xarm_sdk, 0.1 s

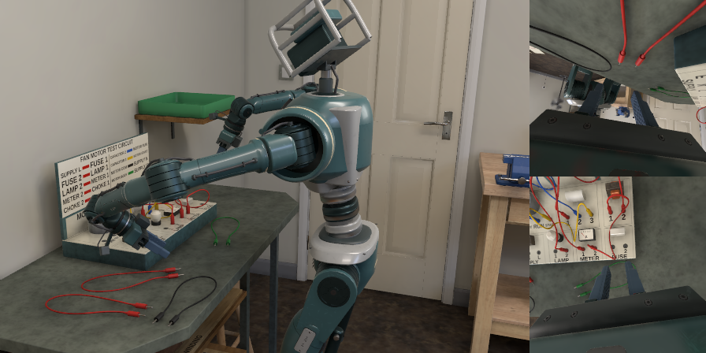R 459 -262 226, 42 6 -91, 13 -99 0, 26. L 419 218 94, -59 -50 -64, 61 -79 6, 50. Base. Camera -291 1482 701, 30 -91 -27, -95 -32 1
right.set_servo_cartesian([459.1, -261.8, 226.2, -179.8, -24.9, 7.5])
right.set_gripper_position(204)
left.set_servo_cartesian([419.4, 218.2, 94.1, 174.6, 50.0, 33.3])
left.set_gripper_position(390)
base.move(0.0, 0.0, 0.0)

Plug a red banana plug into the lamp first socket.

right.set_servo_cartesian([459.0, -261.9, 226.1, -179.8, -24.9, 7.5])
left.set_servo_cartesian([421.5, 220.3, 75.6, 178.4, 54.0, 37.5])
base.move(-0.1, 0.0, 0.0)
